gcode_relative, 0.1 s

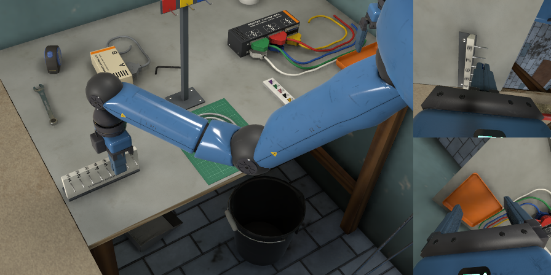R 638 3 136, 0 0 -100, 0 100 0, 94. L 287 694 75, -5 -3 -100, -88 -47 6, 4. Base. Camera -493 563 1013, 68 -6 -73, -6 -100 2

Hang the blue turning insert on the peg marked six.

T2 G91 G1 X0.9 Y0.5 Z0.5 A0.4 B-0.7 C0.0 S0.0
